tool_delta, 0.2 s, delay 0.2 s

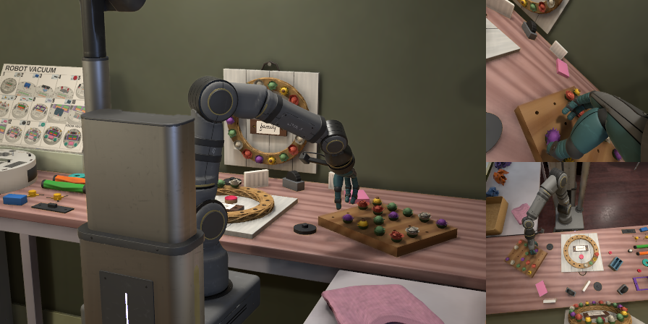R 254 524 1629, -1 100 0, 57 0 82, 48, tips 13 9 104, 20 70 105, 5 70 105. Base. Camera 1381, 0 25 97, 100 0 0

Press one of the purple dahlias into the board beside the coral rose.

R489501515500499504500t499500500i500500500m500500500 B500500500
